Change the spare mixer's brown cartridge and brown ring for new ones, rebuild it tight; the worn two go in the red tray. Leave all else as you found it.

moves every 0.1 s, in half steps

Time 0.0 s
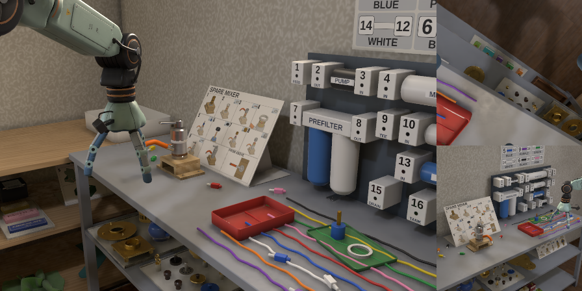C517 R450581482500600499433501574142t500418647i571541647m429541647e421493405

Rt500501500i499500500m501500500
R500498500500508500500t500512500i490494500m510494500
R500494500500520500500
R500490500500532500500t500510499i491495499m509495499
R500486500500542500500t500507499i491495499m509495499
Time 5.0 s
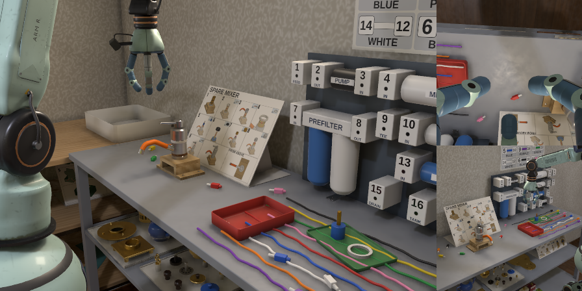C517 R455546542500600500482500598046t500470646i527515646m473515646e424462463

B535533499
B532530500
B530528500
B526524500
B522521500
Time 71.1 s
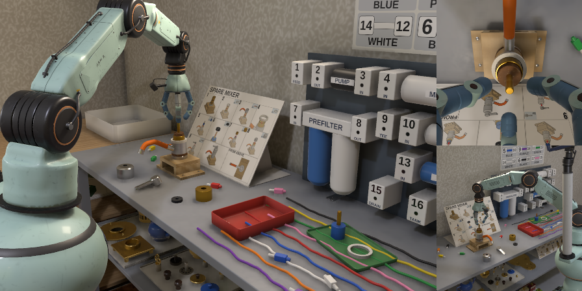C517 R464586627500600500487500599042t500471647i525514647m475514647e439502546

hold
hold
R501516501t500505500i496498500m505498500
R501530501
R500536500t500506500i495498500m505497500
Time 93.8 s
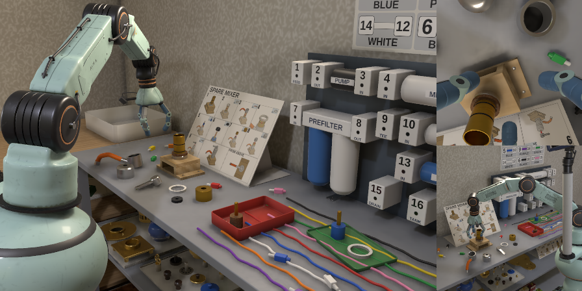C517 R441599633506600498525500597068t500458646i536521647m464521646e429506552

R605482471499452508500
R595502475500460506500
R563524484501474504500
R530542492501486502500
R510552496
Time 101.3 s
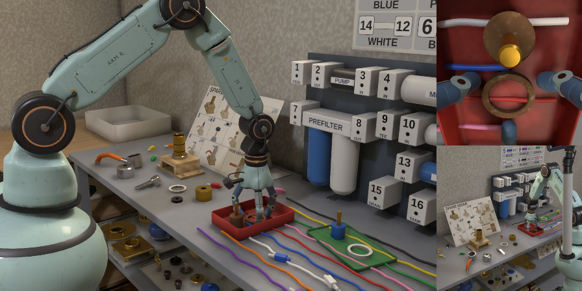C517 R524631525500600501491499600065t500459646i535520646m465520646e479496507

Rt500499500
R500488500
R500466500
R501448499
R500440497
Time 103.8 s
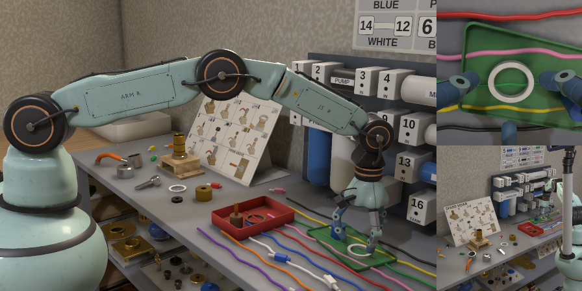C517 R583626483500600500489500599068t500458646i536521646m464521646e502530480

R494534500
R496534501
R499524501
R500514500
hold
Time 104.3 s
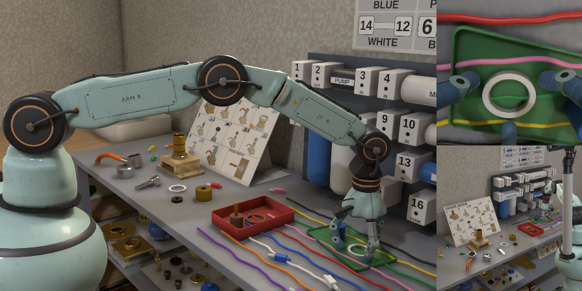C517 R582631483500600500489500599068t500458646i537521646m464521646e503533480

hold
Rt500511501i490495501m510495501
Rt500503500i496498500m504498500
Rt500505499i492496499m507496499
Rt500506498i492495498m507496498
R500506500t500506499i493496499
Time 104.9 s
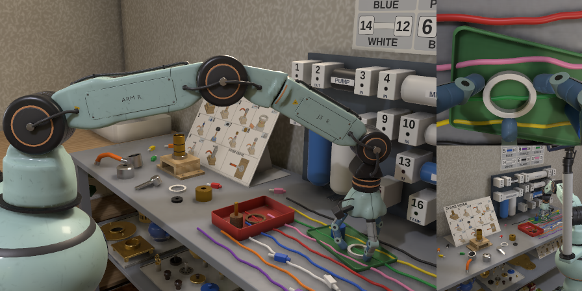C517 R582632483500600500489500599053t500464646i530517645m471517646e503533480

R499502501
R499498501i496498500
R500494500
R500480500
R500460500
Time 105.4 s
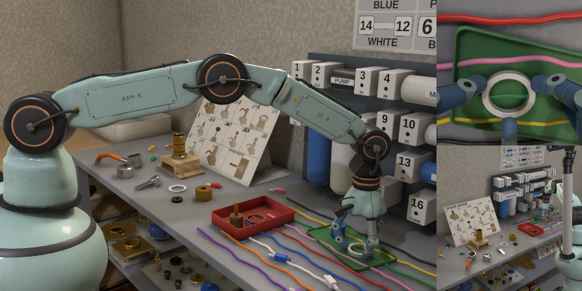C517 R582630483500600500489500599051t500466646i529517646m472516646e503531480

R497446503
R494440508
R478436527
R457432554
R442436573
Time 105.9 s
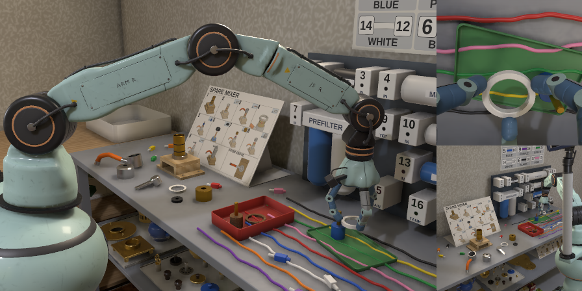C517 R577613489500600500489500599051t500466646i529517646m472516646e497515484

R432442584
R429450589
R426456592
R426460592
R426464595
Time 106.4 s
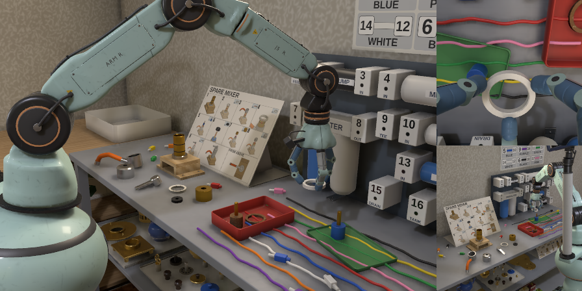C517 R557599513501600500489500599051t500466646i529517646m472516646e482495495

R426468595
R425470596
R423472594
R425474593
R425474596
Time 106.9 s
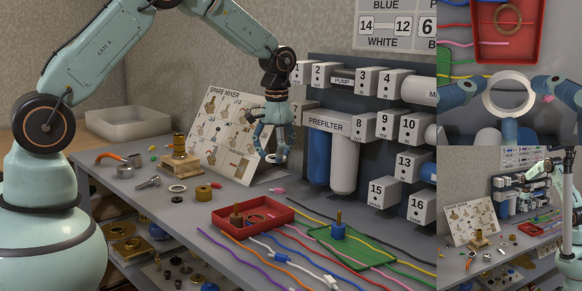C517 R538592536501600500489500599051t500466646i529517646m472516646e468485505

R425478596
R425480596501498501500
R423482594i495497498
R423484594
R425486596
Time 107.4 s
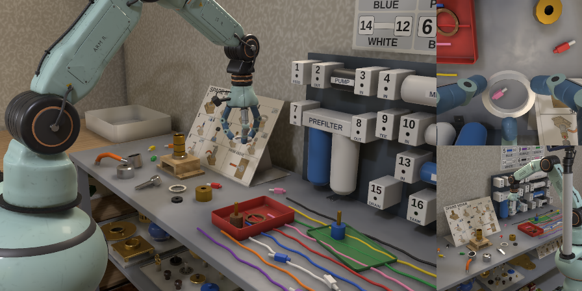C517 R517586562501600500488500599051t500466646i528517646m472516646e457481514

R425486596
R423490597
R425494596
R423496597
R425498596
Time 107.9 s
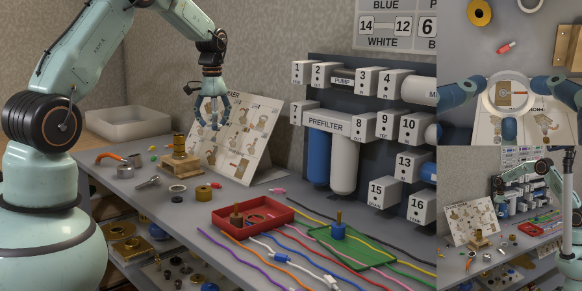C517 R493583592501600500488500599051t500466646i528517646m472516646e450485525

R423502594
R423510594
R425516596
R428528590
R432542584501498501500
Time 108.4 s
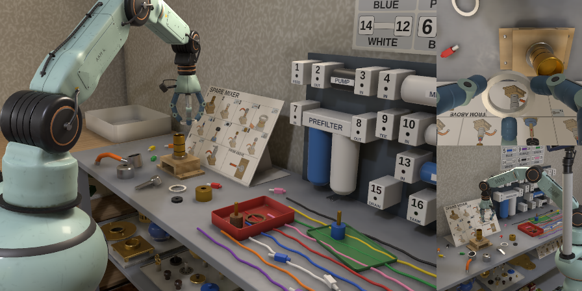C517 R472587618501600499488501599051t500466646i528517646m472516646e443496541

R449550563
R472552538
R489538515
R498518504
hold
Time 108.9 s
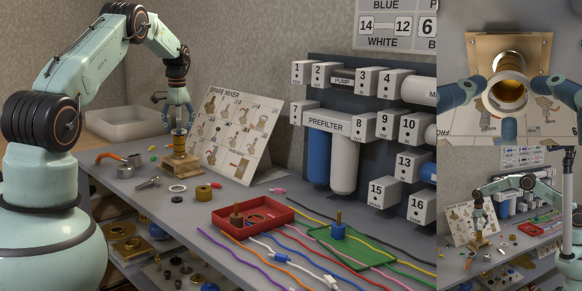C517 R464597627500600500487500599051t500466646i528517646m472516646e440506549

hold
hold
R502506499
R499512498501500502500
R499510498
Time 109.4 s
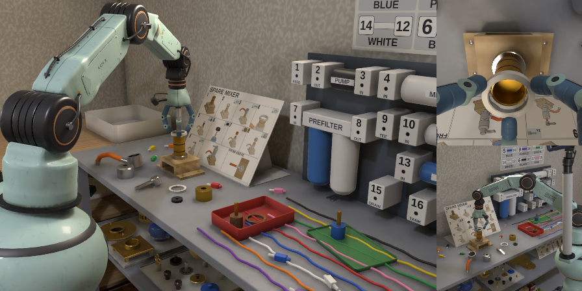C517 R464599627500600500487500599051t500466646i528517646m472516646e440506549

R500506500
hold
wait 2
R500502500
R500504500
R500508500
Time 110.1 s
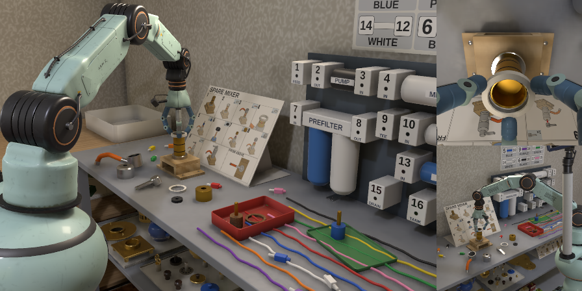C517 R464600627499600501487499599051t500466646i528517646m472516646e440506549

R500510500
R500518500
R500526500
R500534500
R500540500
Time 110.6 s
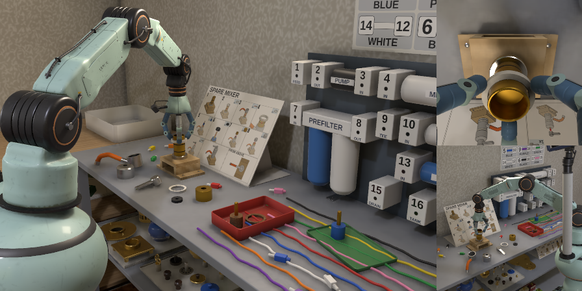C517 R464606627499600500487500599051t500466646i528517646m472516646e441509550

R500544500
R501542501i496497499m505499500
R500532500
R500520500
R500514500
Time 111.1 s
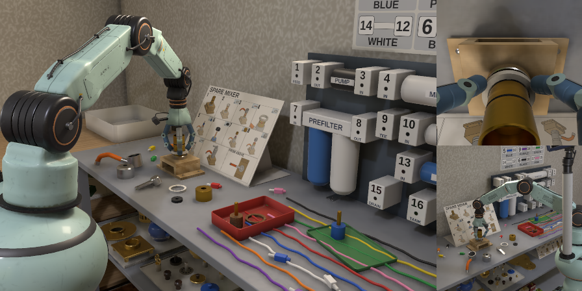C517 R464616627499600500487500599051t500466646i529516646m472517647e442514552

R500512500
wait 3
Rt500502500i497498499m503498499
Rt500501500i499499500m501499500
Rt500499500i501501500m499501500
Rt500497500i503502500m497502500
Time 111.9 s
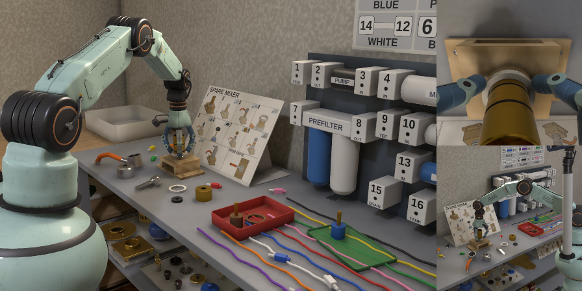C517 R464617627500600501487499599053t500465646i530517646m471517647e442514553

Rt500495500i504503500m495503500
Rt500495500i505503500m494503500
hold
Rm497501500
R500496500
